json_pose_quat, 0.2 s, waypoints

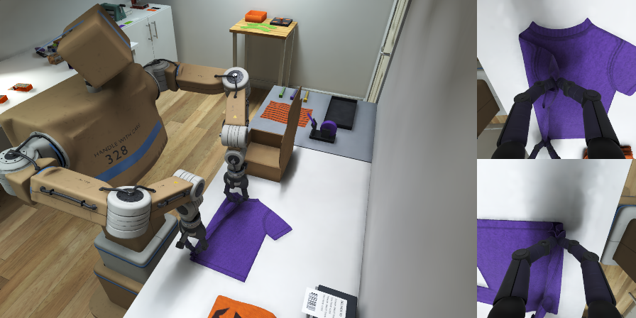R 345 -75 36, 0 0 -100, -100 0 0, 0, tips 0 -7 146, 0 9 147. L 390 160 56, 0 0 -100, 100 0 0, 0, tips 0 8 146, 0 -9 147. Base. Camera 721 -575 947, -31 70 -64, 91 40 0
{"right": {"position": [0.345, -0.075, 0.036], "rotation": [0.001, 0.709, -0.705, 0.000], "gripper": 0.000, "thumb": [0.000, -0.007, 0.146], "index": [0.000, 0.009, 0.147]}, "left": {"position": [0.390, 0.160, 0.056], "rotation": [0.001, -0.707, -0.707, -0.001], "gripper": 0.000, "thumb": [0.000, 0.008, 0.146], "index": [0.000, -0.009, 0.147]}, "base": [0.000, 0.000, 0.000]}

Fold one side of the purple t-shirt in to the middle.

{"right": {"position": [0.346, -0.075, 0.035], "thumb": [0.000, 0.017, 0.132], "index": [0.000, -0.025, 0.125]}, "left": {"position": [0.391, 0.161, 0.055], "rotation": [0.000, -0.707, -0.708, -0.002], "thumb": [0.000, -0.017, 0.132], "index": [0.000, 0.025, 0.125]}}
